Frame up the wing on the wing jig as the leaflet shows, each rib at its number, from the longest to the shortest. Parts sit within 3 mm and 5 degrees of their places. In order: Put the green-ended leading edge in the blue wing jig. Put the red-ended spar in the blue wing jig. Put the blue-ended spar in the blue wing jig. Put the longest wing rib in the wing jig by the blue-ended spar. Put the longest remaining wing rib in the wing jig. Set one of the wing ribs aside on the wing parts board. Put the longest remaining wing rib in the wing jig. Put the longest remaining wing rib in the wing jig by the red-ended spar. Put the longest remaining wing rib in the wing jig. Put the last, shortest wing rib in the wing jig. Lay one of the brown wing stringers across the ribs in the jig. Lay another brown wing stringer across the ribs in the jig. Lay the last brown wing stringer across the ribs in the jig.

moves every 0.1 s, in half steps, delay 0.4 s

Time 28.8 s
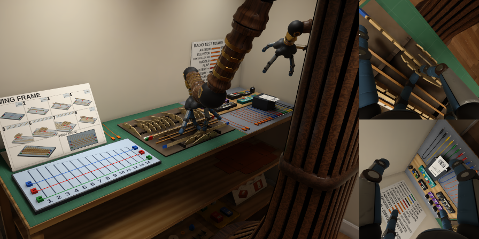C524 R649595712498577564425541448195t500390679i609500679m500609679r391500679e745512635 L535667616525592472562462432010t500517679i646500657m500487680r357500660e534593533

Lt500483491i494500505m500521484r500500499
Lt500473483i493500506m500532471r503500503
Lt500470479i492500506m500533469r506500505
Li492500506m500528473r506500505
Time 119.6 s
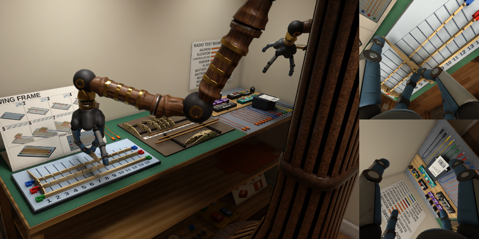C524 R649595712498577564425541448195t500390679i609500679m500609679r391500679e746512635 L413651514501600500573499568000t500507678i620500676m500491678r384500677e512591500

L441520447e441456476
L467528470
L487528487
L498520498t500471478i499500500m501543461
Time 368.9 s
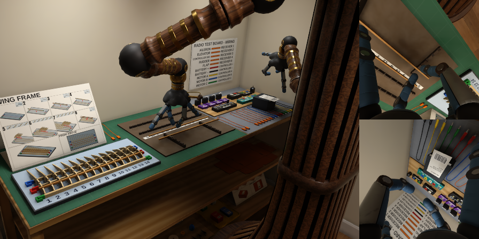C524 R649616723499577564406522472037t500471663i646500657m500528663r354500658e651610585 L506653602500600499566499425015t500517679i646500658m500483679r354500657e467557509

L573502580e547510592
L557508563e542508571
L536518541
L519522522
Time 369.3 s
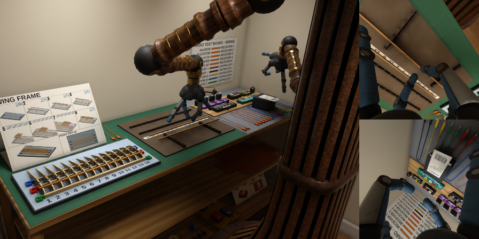C524 R649616723499577564406522472037t500471663i646500657m500528663r354500658e651610585 L525653623500600499567499426015t500517679i646500658m500483679r354500657e477561534

L506518507
L500510500
hold
L499500496
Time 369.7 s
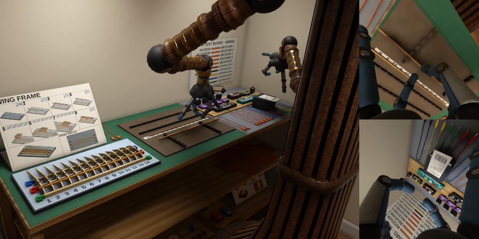C524 R649616723499577564406522472037t500471663i646500657m500528663r354500658e651610585 L534657634500600499567499425015t500517679i646500658m500483679r354500657e485563546

hold
hold
hold
hold
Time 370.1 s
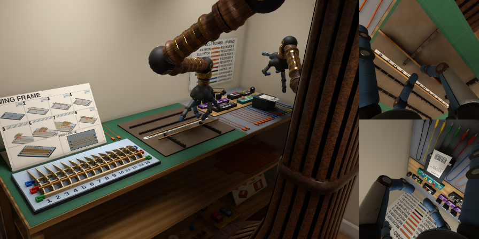C524 R649616723499577564406522472037t500471663i646500657m500528663r354500658e651610585 L534658634500600500567500425015t500517679i646500658m500483679r354500657e485564545

L497498497
L497498495
hold
L499500496
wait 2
L500512498
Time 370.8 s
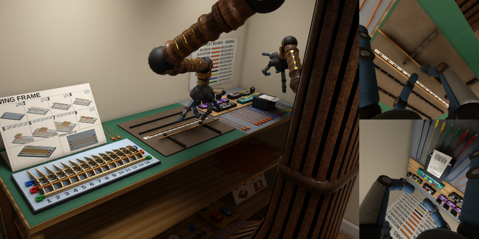C524 R649616723499577564406522472037t500471663i646500657m500528663r354500658e651610585 L534658634500600500567500425015t500517679i646500658m500483679r354500657e485564545

L500526498
L502534498
L502536498e511510504
L500530498
L499520496
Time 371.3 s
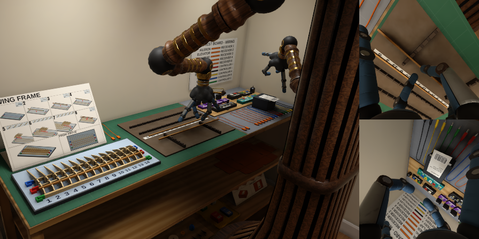C524 R649616723499577564406522472037t500471663i646500657m500528663r354500658e651610585 L534660634500600500567500425015t500517679i646500658m500483679r354500657e486566545

L502512498
L500508498
L500504498
hold
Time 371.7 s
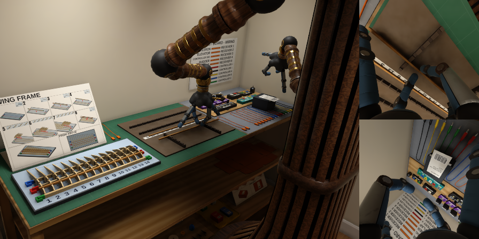C524 R649616723499577564406522472037t500471663i646500657m500528663r354500658e651610585 L534668634500600499567500425015t500517679i646500658m500483679r354500657e488568545

hold
Lt500498500m500502500
Lt500496500m500505500
Lt500496500
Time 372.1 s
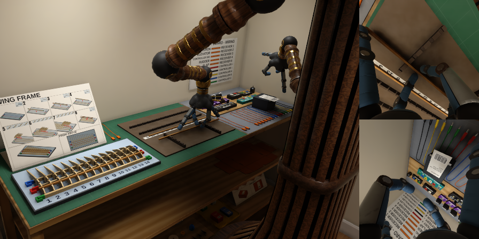C524 R649616723499577564406522472037t500471663i646500657m500528663r354500658e651610585 L534670634500600500567500425015t500517679i646500658m500483679r354500657e489568545

Lt500496500m500505500
Lt500496500m500505500
Lt500496500m500505500
Lm500501499
Lt500489493i498500501m500518488r503500503
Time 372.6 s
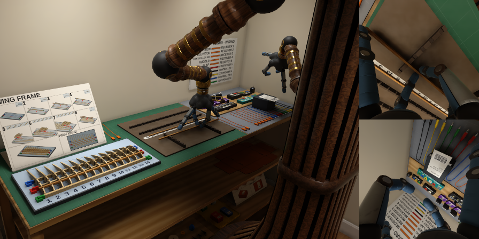C524 R649616723499577564406522472037t500471663i646500657m500528663r354500658e651610585 L534670634500600500567500425006t500513679i646500658m500487679r354500657e489568545

Lt500478484i495500504m500533474r507500506
Lt500471476i492500506m500544461r507500506
Lt500472478i492500506m500542463r508500506
Li492500506r508500506
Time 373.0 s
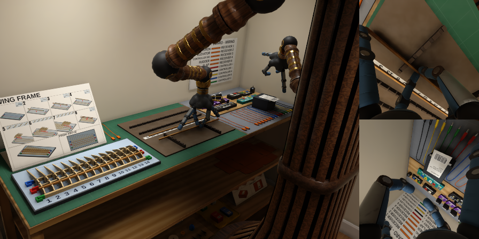C524 R649616723499577564406522472037t500471663i646500657m500528663r354500658e651610585 L534669634500600500567500425001t500510679i645500659m500489679r354500658e489568545

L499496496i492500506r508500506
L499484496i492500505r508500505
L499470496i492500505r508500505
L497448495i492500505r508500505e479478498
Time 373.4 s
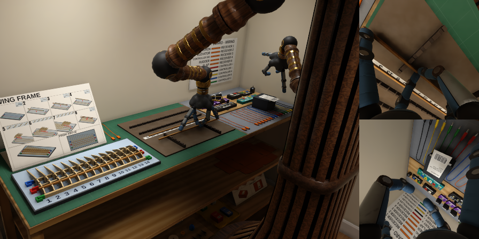C524 R649616723499577564406522472037t500471663i646500657m500528663r354500658e651610585 L534670634500600500567500425000t500509677i636500665m500490678r363500665e489568545

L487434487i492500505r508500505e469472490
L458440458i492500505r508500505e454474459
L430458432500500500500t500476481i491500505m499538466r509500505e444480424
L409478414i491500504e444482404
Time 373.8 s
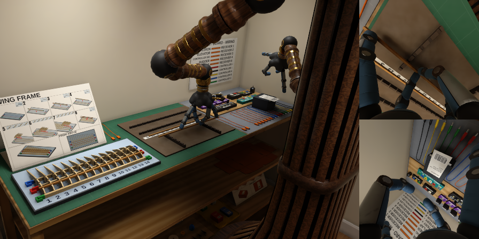C524 R649616723499577564406522472037t500471663i646500657m500528663r354500658e651610585 L534663633500600500567500425000t500509677i631500668m500490678r368500669e486566544

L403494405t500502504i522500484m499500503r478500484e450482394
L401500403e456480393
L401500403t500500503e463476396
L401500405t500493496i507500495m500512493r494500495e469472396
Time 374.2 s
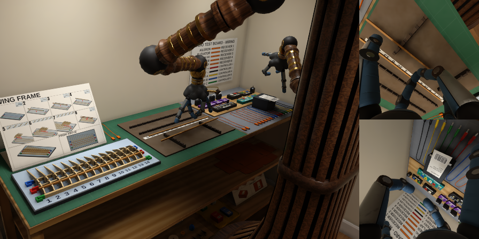C524 R649616723499577564406522472037t500471663i646500657m500528663r354500658e651610585 L520654621500600501566501425000t500506675i620500675m501494676r379500675e475561529

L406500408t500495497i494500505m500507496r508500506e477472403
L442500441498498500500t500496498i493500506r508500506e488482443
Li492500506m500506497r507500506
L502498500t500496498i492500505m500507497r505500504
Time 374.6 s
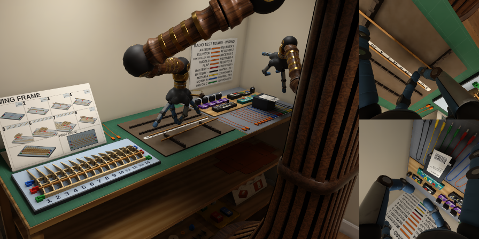C524 R649616723499577564406522472037t500471663i646500657m500528663r354500658e651610585 L498654600500600501566501425000t500508679i645500658m500492680r355500658e466556504

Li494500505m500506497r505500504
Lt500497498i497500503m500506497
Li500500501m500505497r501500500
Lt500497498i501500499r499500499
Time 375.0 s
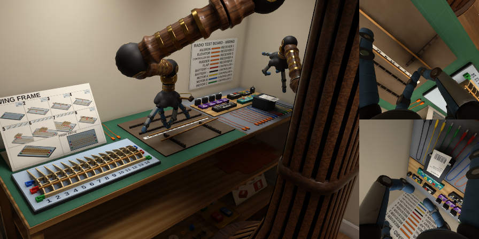C524 R649616723499577564406522472037t500471663i646500657m500528663r354500658e651610585 L491654592500600501567500426000t500508679i636500665m500492680r364500665e464554496

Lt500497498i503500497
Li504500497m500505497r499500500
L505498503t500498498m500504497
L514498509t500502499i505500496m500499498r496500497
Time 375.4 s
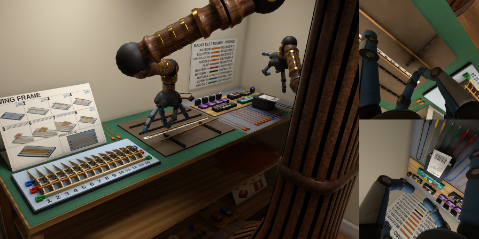C524 R649616723499577564406522472037t500471663i646500657m500528663r354500658e651610585 L491654593500600500567500426000t500508679i634500668m500492680r367500667e464553496

L527498519t500506499i507500494m500493499r491500493
L538496533t500507500i508500493m500491500r489500491
L553496548m500493501
L568496559500498500500e518518574
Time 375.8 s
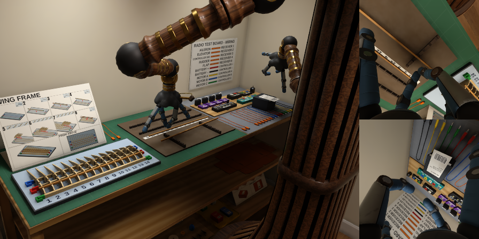C524 R649616723499577564406522472037t500471663i646500657m500528663r354500658e651610585 L492654594500600500567500426000t500509679i638500664m500492679r365500667e465554497

L579496569500496500500i501500499e523518587
L589494577500494500500e533522595
L593494578502494500500t500499500e540522598
L591494578502496500500m500501500e543518595
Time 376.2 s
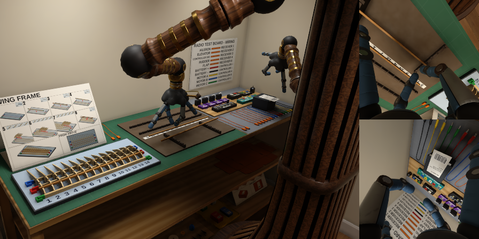C524 R649616723499577564406522472037t500471663i646500657m500528663r354500658e651610585 L503653604500600500567500426011t500516679i646500658m500485679r355500658e467558509

L583496572502496500500e546516588
L571500560e543512574
L553508546e537510555
L533518528e526510533
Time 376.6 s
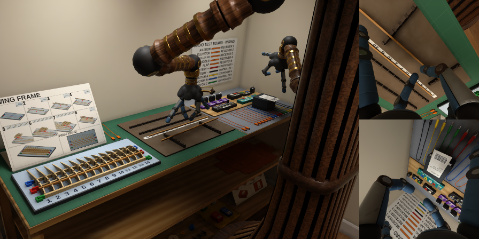C524 R649616723499577564406522472037t500471663i646500657m500528663r354500658e651610585 L522652621500600499570499429011t500515679i646500657m500484679r354500658e476562530

L515522511
L504516501
L500508498
hold
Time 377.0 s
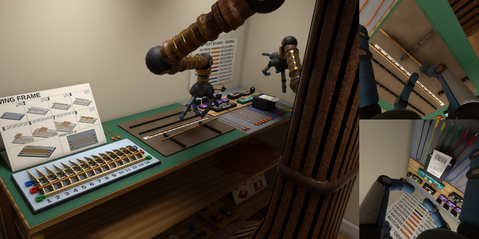C524 R649616723499577564406522472037t500471663i646500657m500528663r354500658e651610585 L535654632500600499571499430010t500515679i646500657m500485679r354500658e484564543

hold
hold
L499508496
L497518497
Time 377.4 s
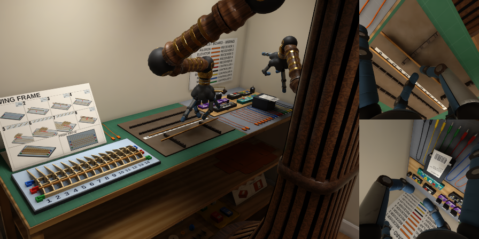C524 R649616723499577564406522472037t500471663i646500657m500528663r354500658e651610585 L535657633500600500571500430010t500515679i646500657m500485679r354500658e485565544

L495526495
L495532495500498500500
L495530495
L497522497
L500520498e505502505
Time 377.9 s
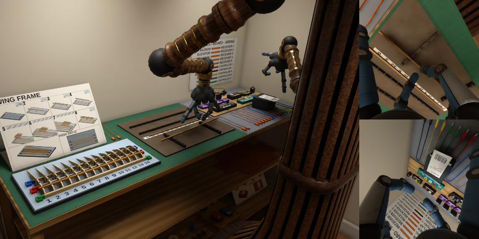C524 R649616723499577564406522472037t500471663i646500657m500528663r354500658e651610585 L535660633500600500571500430010t500515679i646500657m500485679r354500658e486567543

L500520498
L500514498
L500508498
hold
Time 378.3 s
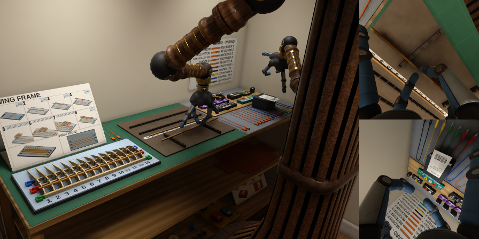C524 R649616723499577564406522472037t500471663i646500657m500528663r354500658e651610585 L534666632500600500572500431010t500515679i646500657m500485679r354500658e488569543

L499500496
hold
hold
Lt500498500m500503500
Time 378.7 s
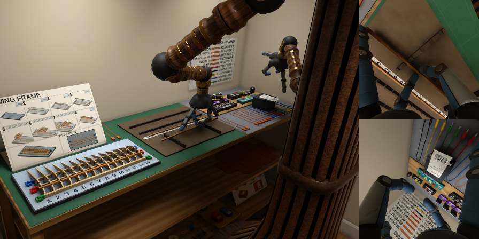C524 R649616723499577564406522472037t500471663i646500657m500528663r354500658e651610585 L534669632500600500572500430010t500515679i646500657m500485679r354500658e488569543

L500500498t500496500m500505500
Lt500496500
Lt500496500m500505500
Lt500495497i499500501m500508495
L500496498t500484489i494500505m500525482r505500504
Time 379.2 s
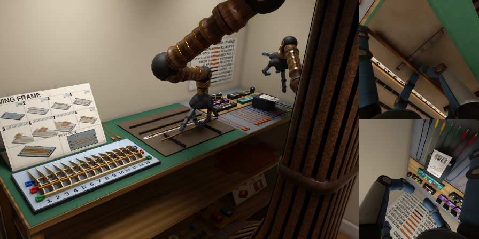C524 R649616723499577564406522472037t500471663i646500657m500528663r354500658e651610585 L534669632500600500572500430008t500514679i646500657m500486679r354500658e488570543

L500484498t500474480i493500506m500539467r507500506
L499468496t500471477i492500506m500541463r508500506
L494448493i492500506m500541464r508500506
L486436483i492500506r508500506e471474488
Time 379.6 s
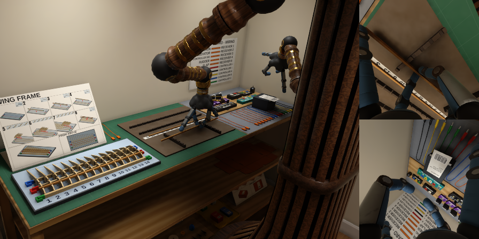C524 R649616723499577564406522472037t500471663i646500657m500528663r354500658e651610585 L534669632500600500572500430001t500511679i646500658m500490679r354500658e488570543

L458444458t500472479i492500506r508500506e455472461
L428462432e447478428
L411482413e446482405
L404494407498502500500e451480398
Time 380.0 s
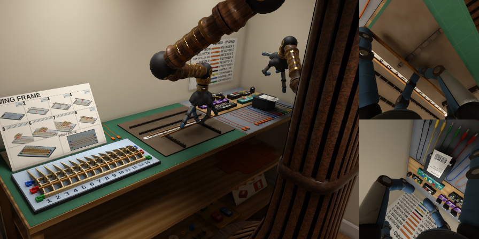C524 R649616723499577564406522472037t500471663i646500657m500528663r354500658e651610585 L533661631500600500572500430000t500509677i640500663m500491678r360500663e484566541

L401500405e459478396
L402500407498502500500e465474397
L404502407e469470398
L404500407498502500500e474468401
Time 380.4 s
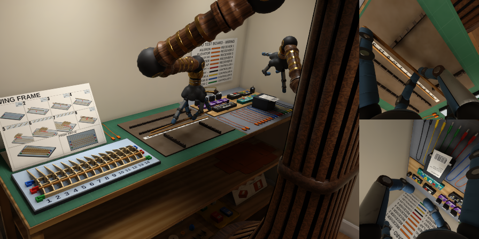C524 R649616723499577564406522472037t500471663i646500657m500528663r354500658e651610585 L517654616500600501572501430000t500509677i639500663m500491678r361500663e472562520

L402498407e479466404
L402498409500502500500e484462407
L404500407e489460412
L404498407498502500500
